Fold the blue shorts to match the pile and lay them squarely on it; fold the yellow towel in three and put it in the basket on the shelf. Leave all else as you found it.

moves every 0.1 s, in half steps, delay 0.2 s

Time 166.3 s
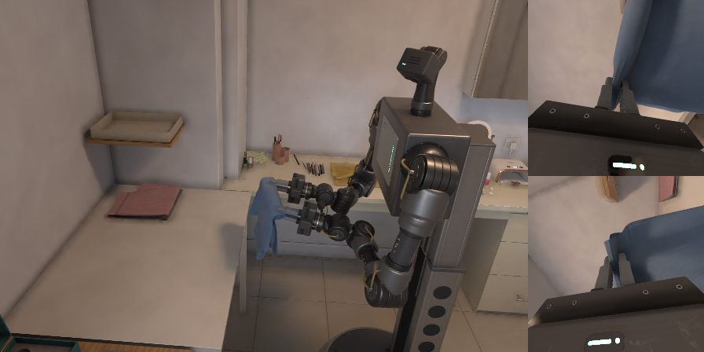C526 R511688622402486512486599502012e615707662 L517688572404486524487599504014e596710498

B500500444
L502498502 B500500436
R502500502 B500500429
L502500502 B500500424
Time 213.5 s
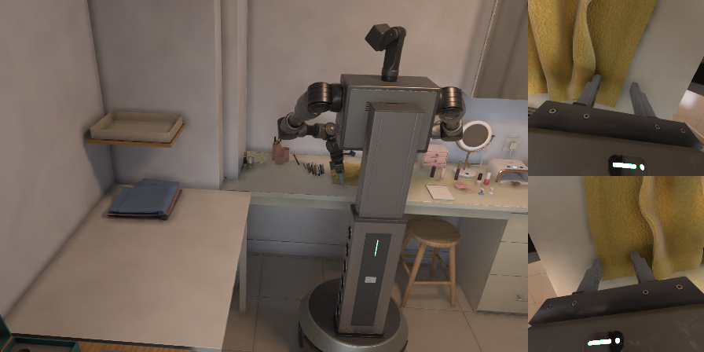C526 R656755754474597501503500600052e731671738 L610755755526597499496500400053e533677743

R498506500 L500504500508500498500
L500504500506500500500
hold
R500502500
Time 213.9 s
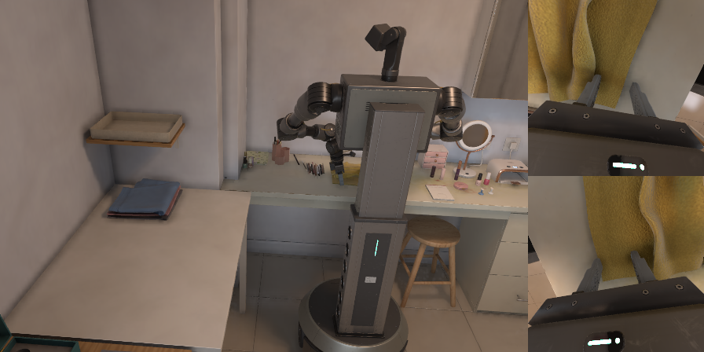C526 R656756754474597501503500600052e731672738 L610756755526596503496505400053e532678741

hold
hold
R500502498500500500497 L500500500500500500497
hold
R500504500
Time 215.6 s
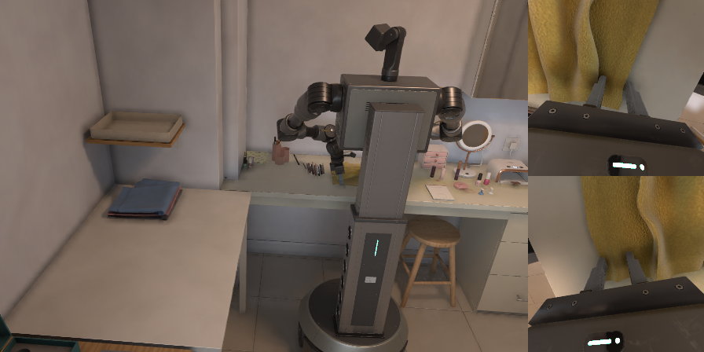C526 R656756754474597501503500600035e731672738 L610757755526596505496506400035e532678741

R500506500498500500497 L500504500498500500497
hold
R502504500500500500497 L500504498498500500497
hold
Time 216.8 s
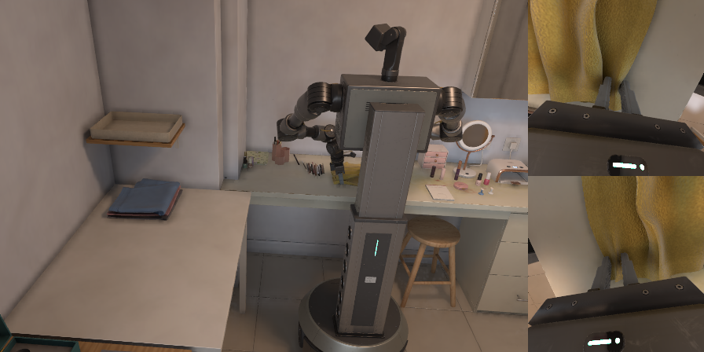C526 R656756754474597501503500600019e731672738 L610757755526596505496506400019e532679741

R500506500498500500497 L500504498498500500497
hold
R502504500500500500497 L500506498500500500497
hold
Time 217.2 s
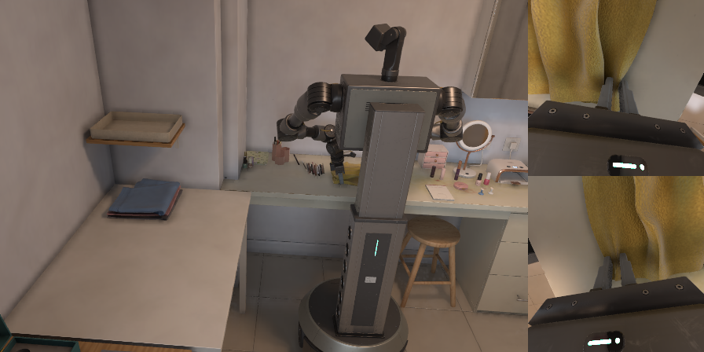C526 R656756754474597501503500600015e731672738 L610757755526596505496506400013e532679741

R500506498500500500497 L500506498498500500497
hold
R500506498498500500497
L500504498
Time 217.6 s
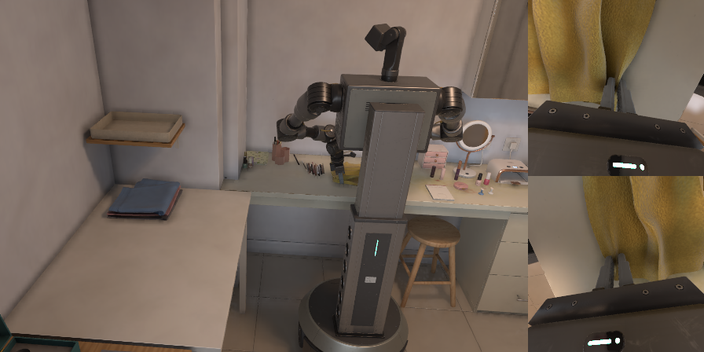C526 R656756754474596502504499600010e731672738 L610757755527596505497506400007e532679741

hold
L500506498
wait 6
L500504498
hold
hold
L500506500
hold
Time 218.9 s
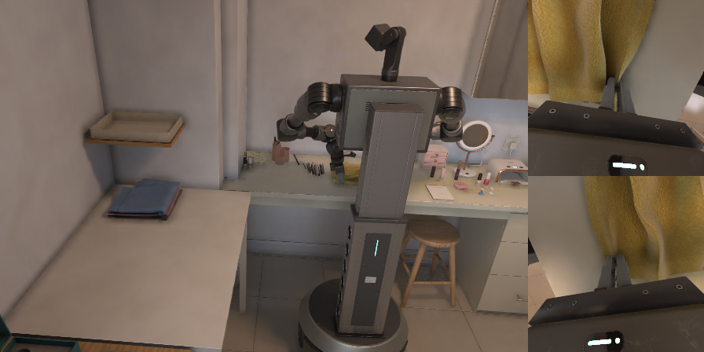C526 R656756754474596501504500600005e731672738 L610757755526596504497506400007e532679741

R502504500
hold
R500506500
hold
L500504498
hold
L500506500
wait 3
R504490498500500498500 L500490500
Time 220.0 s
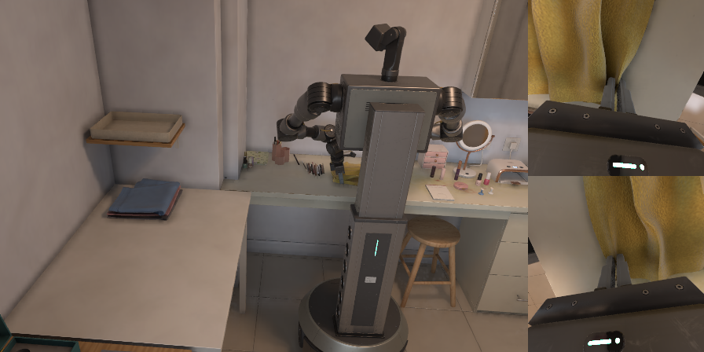C526 R656756754474596501504500600005e731672738 L610757755526596504497505400007e532679741

R506474498502500498500 L502472500
R506460500 L504456502498500502500
R506454498502500500500 L506450502
R508448498504500500500 L506446504e508462532
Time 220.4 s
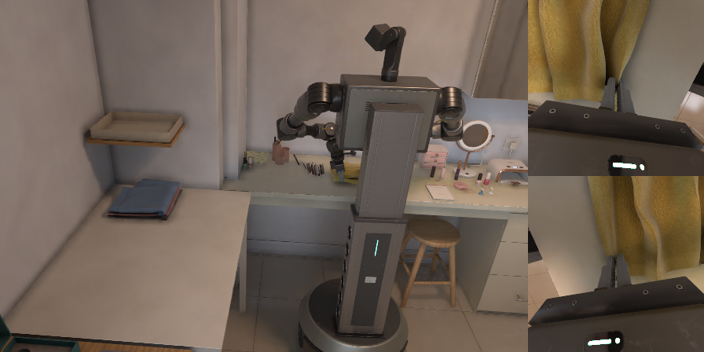C526 R657752754475597502504499600005e732670739 L610752755526596504497505400006e532677743

R508444500 L506444504e506448542
R508440500504500498500 L508438506e508434550
R508438502504500498500 L510436508e511424553
R510434506504500498500e509442530 L509432510502500502500e515414553
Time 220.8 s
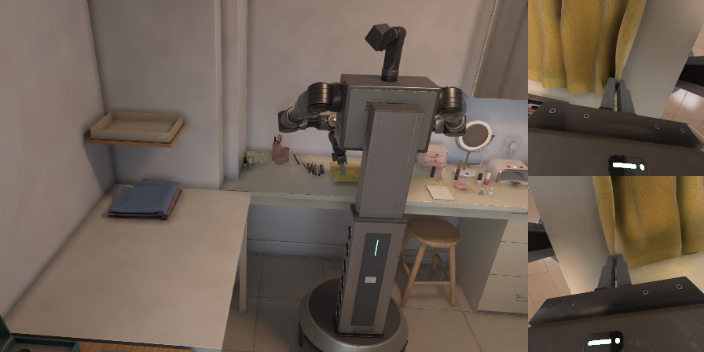C526 R658741753475597504504496600005e735664741 L612740756526597504496505400006e534667751

R512430509504500498500e508420538 L511428513504500502500e519406551
R513428515504500498500e506410540 L511426515506502502500e524402547
R513426517504500498500e504412534 L513426517e524406539
R513422523504500498500e503410530 L513424521504500502500e524404533
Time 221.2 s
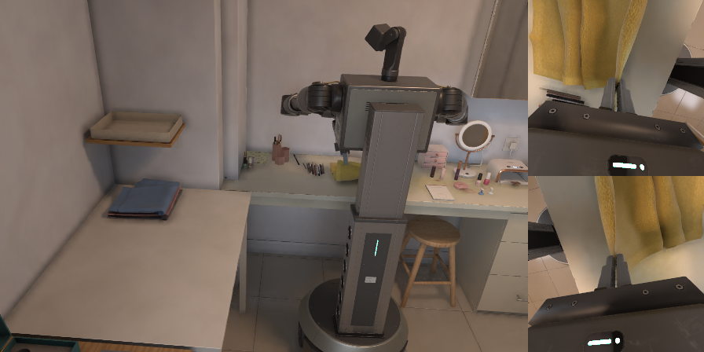C526 R660727755476597508504493600005e737650748 L614726759525597506496507400006e537648761

R511420525504500498500e501406526 L513422523506500502500e523408525
R511420527504500498500e501406520 L511420523506500502500e519412519
R509420526506500496500e499414516 L509420524506500500500e519406513
R507422526506500496500e497412512 L507422526506500500500e514412509
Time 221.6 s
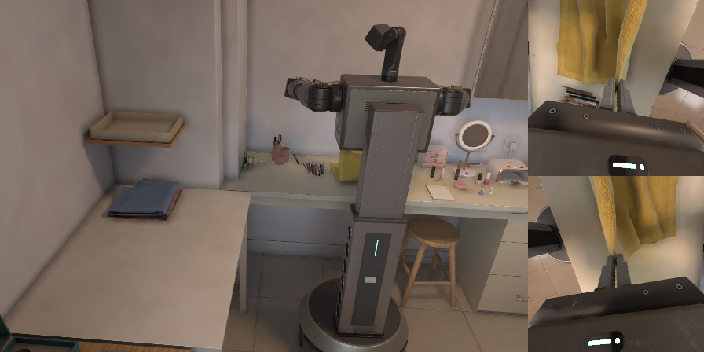C526 R663710760477597511504489599005e738631753 L616710763523597510496511401006e542630767

R503424528508500498500e496414508 L505424526508500500500
R503424528510500498500 L503426526510500500500e504432500
R501426528512500499500 L503426526512500501500e508416496
R501426528512500499500e498424496 L503426528514500501500e510416493
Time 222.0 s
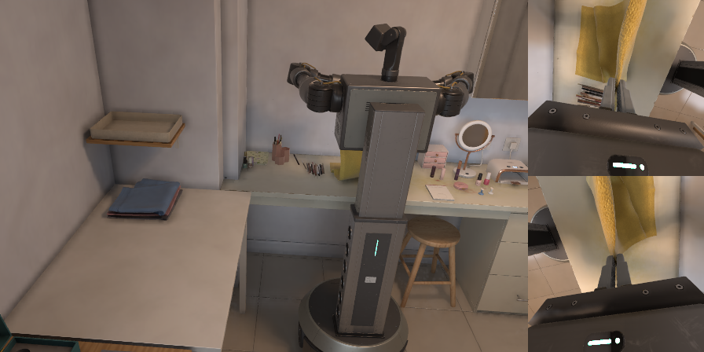C526 R664695766478596517504484599005e737614755 L617695769523596515496516401006e544614768

R503430528514500499500e496422492 L503428528514500501500e506428490
R503430530514500499500 L503432530514500501500
R503434530512500499500 L501434530512500501500
R502436532512502499500 L503436530512500501500e499446488
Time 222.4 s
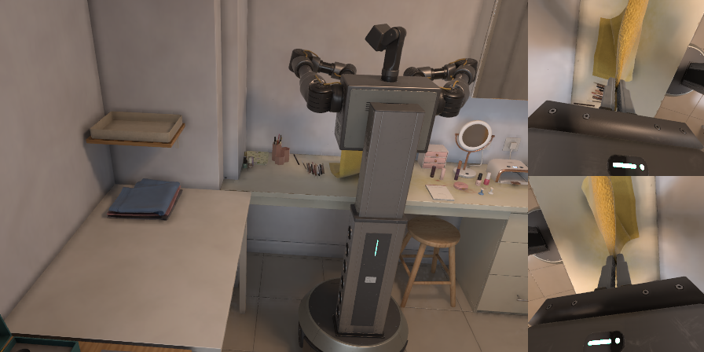C526 R664680772479594526504474597005e737600753 L618680774522594524496526403006e545598766

R501440530512502499500e497446488 L503442530512500501500e501434482
R501442530512500499500e495438484 L503444528512500501500e503438482
R503446528512500499500e497448484 L501446528512500501500e499454484
R503448528512500499500e501462486 L501446528512500499500e497464486
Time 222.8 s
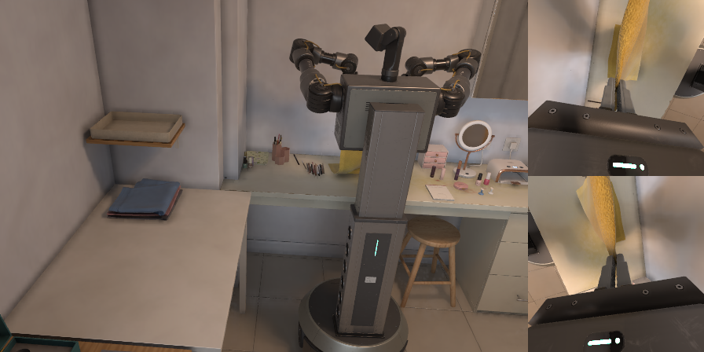C526 R664668778480592534504467594005e736590751 L618668781522592532496534406006e545587763

R501454526510500498500e503470488 L501452528510498498500
R501456528510500498500 L503456526510498500500
R503460526510500498500 L503460524510500500500
R503462522508500500500 L501464522508500500500
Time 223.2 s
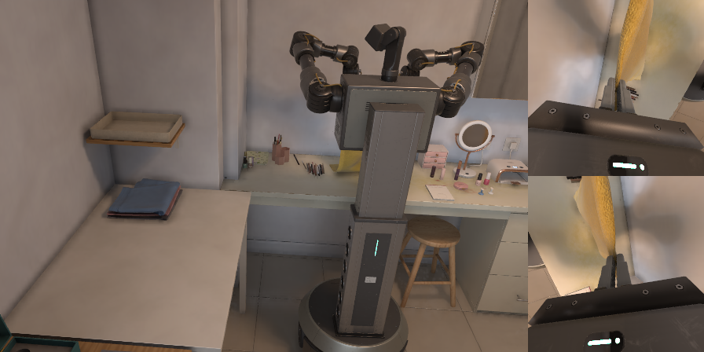C526 R665658783481590540504460591005e736583748 L618658786522589539497541409006e545580761

R501466520508500500500 L499466522508500500500
R499470520508500500500 L501470520508500500500
R499474518506500498500 L501474518506500500500
R502484510
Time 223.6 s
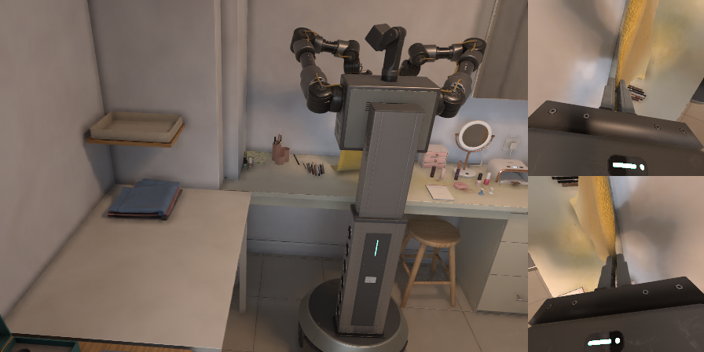C526 R665651788481587545503454589005e737580746 L619651791522587544496546411006e545576759

R502492504502500500500 L500494504502500500500
hold
hold
hold
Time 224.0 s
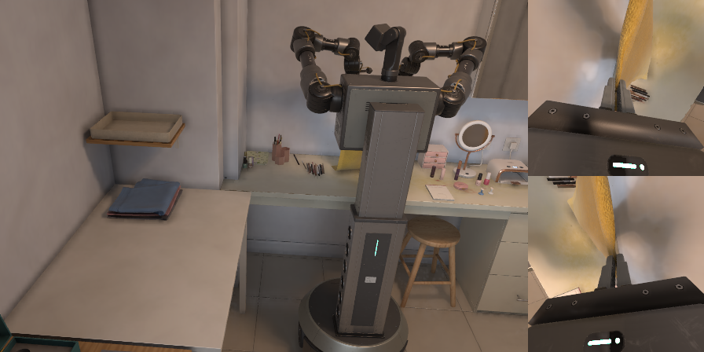C526 R665649789481586547503453588005e737579746 L619649792522587545496547412006e545575759

hold
hold
hold
hold
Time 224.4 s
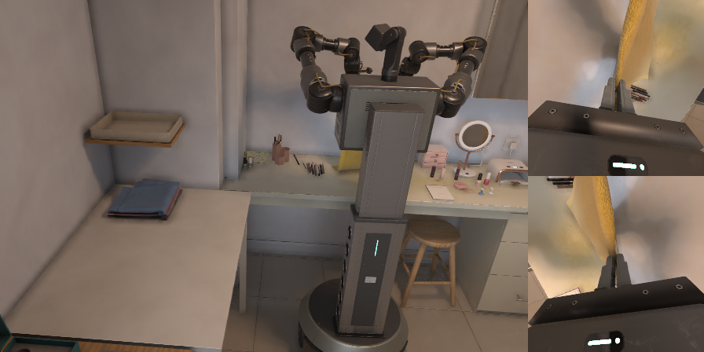C526 R665649789481586547503453588005e737579746 L619649792522586545496547412006e545575759

hold
hold
hold
hold
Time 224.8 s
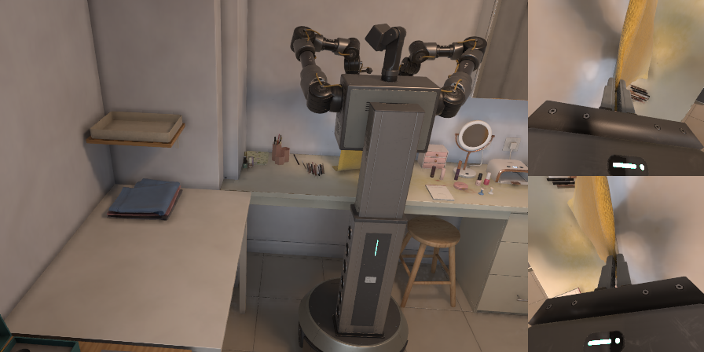C526 R665649789481586547503453588005e737579746 L619649792522586545496547412006e545575759

hold
hold
hold
hold
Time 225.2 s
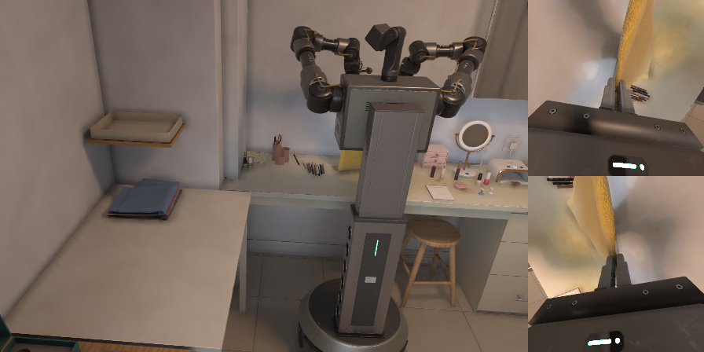C526 R665649789481586547503453588005e737579746 L619649792522586545496547412006e545575759

hold
hold
hold
hold
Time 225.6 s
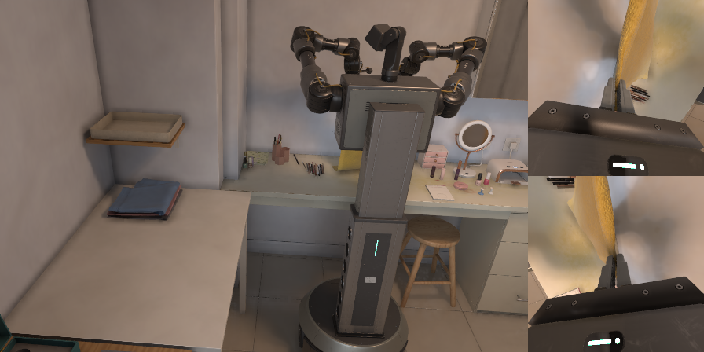C526 R665649789481586547503453588005e737579746 L619649792522586545496547412006e545575759

hold
hold
hold
hold
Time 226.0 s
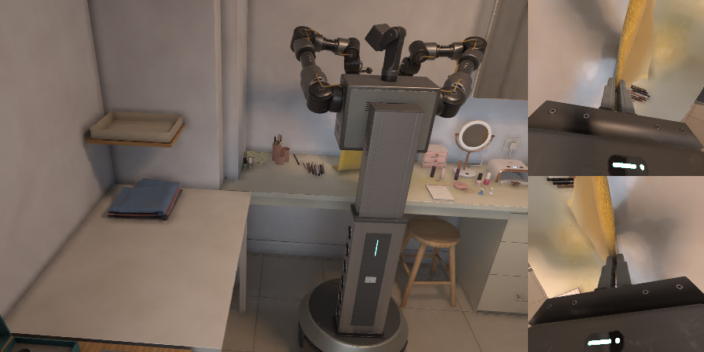C526 R665649789481586547503453588005e737579746 L619649792522586545496547412006e545575759

hold
L500498500
R500492500 L500492500
R500484504502500500500 L500484502502500498500
R500476506506500500500 L500476506504500498500
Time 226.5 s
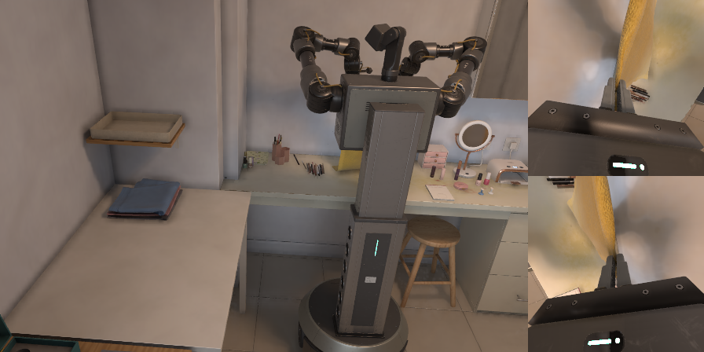C526 R665648789481586547503453588005e737579746 L619648792522586545496547412006e545575758

R500472508506500498500 L500472508506500500500
R500468510506500498500 L502466510508500500500
R501464514508500500500e497470484 L501462514508500500500
R501460518510500500500e497460478 L501460518508500500500
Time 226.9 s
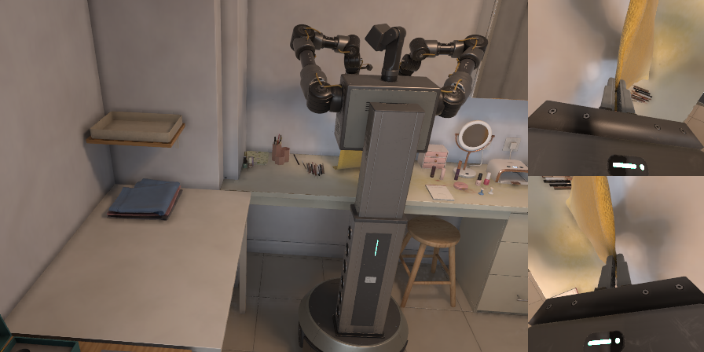C526 R665643791482585550503450587005e736576745 L619643794522585548497550414006e544572757

R501458520510500500500e497466480 L501460520510500500500
R501460522510500500500 L501460522510500498500
R501462524510500500500 L501464524510500498500
R503464528510500498500 L501466528512500499500
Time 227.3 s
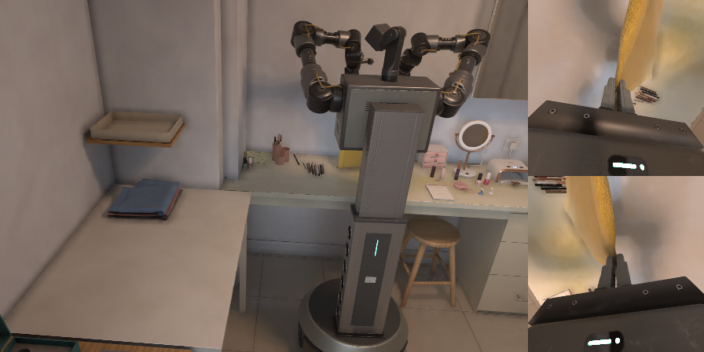C526 R665635795481581555503444583005e736570741 L619635798522581554496556417006e544569755

R502468532512500499500 L502468532512500501500
R502472534512502499500 L502470534512500501500
R502472534512500501500 L502472534512500499500
R502476532510500500500 L502476532510500498500e502492496
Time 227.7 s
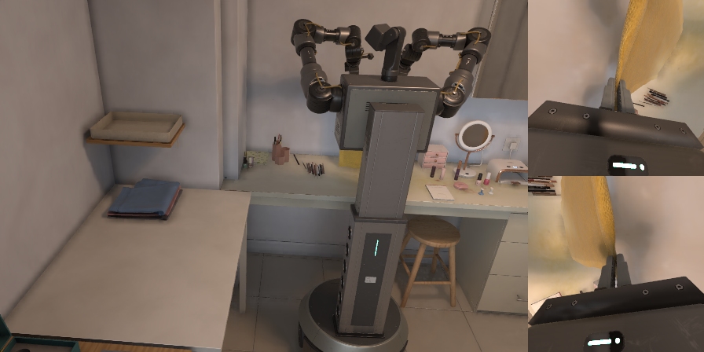C526 R666628801482577561503438579005e735568740 L620628804523577560497562421006e545567754

R502480532510500500500 L500480532510500498500
R501484530510500498500 L503484530510500500500
R501488528508500498500 L501488528508500500500
R501490522506500500500 L501490524506500500500
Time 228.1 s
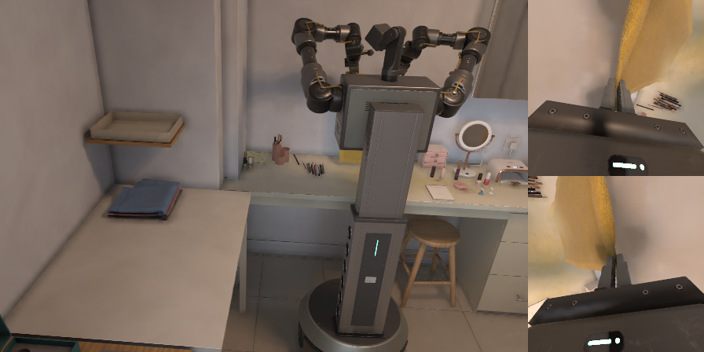C526 R666624808482573566503433574005e735569741 L620624811523573565497567426006e545566754

R501492516506500500500 L499492518
R502496508 L502494508504500498500
R500498502
R500498500 L500500498
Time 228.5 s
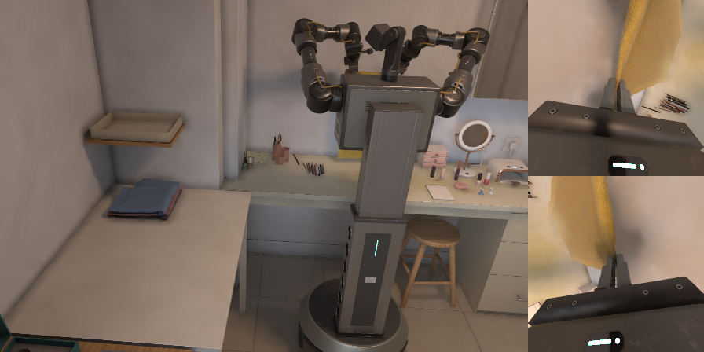C526 R667623812482570569503430572005e735569741 L620622815523571567497569428006e546567754

hold
L498500500
hold
hold
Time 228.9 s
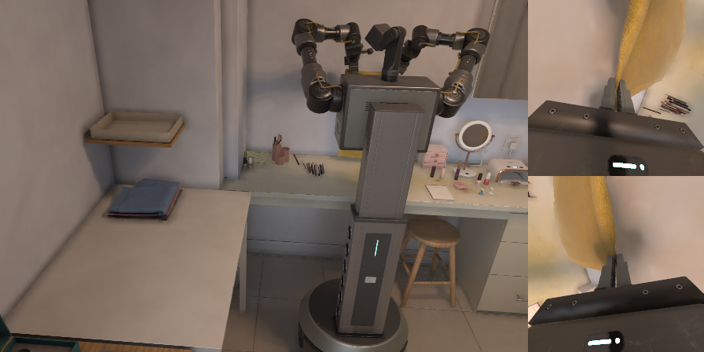C526 R667622812482570569503430572005e735570741 L620623815524570567497570429006e545567754

hold
hold
hold
hold
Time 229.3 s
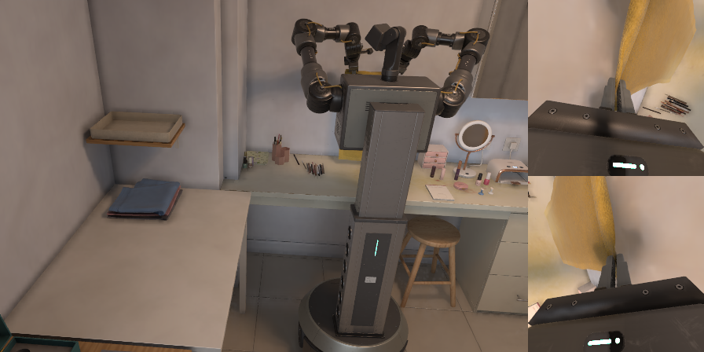C526 R667622812482570569503430572005e735569741 L620622815523570567497570428006e545567754

hold
hold
hold
hold
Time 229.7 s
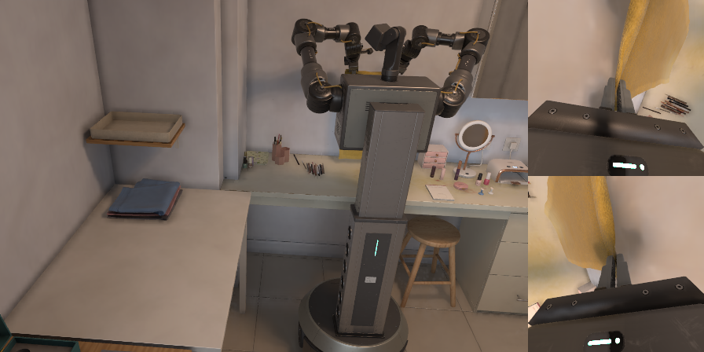C526 R667623812482570569503430572005e735569741 L620622815523570567497570428006e545567754

hold
hold
hold
hold
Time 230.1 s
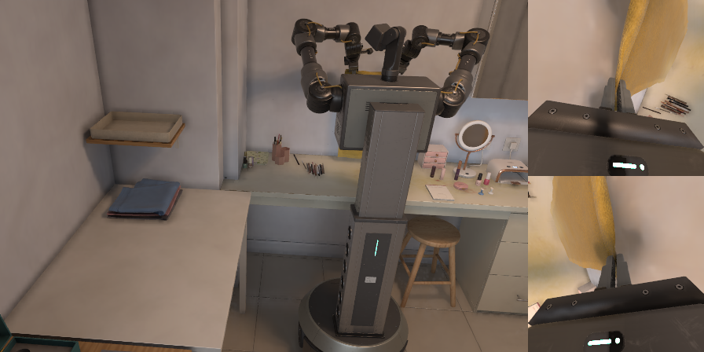C526 R667622812482570569503430572005e735569741 L620622815523570567497570429006e545567754

hold
hold
hold
hold
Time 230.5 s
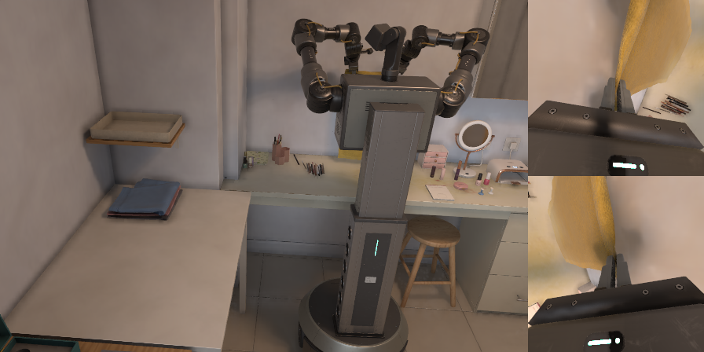C526 R667622812482570569503430572005e735569741 L620622815523570567497570428006e545567754

hold
hold
hold
hold
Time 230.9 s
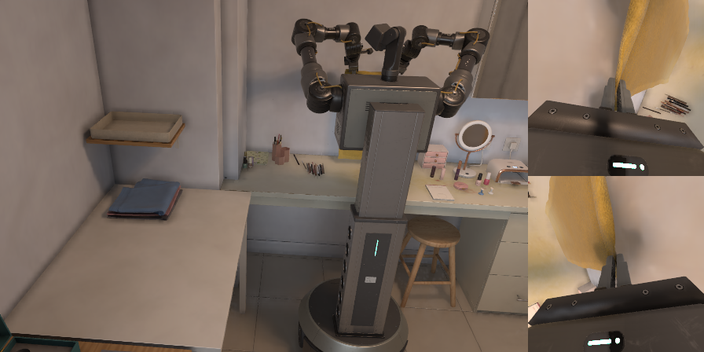C526 R667623812482570569503430572005e735569741 L620622815523570567497570428006e545567754

hold
hold
hold
hold
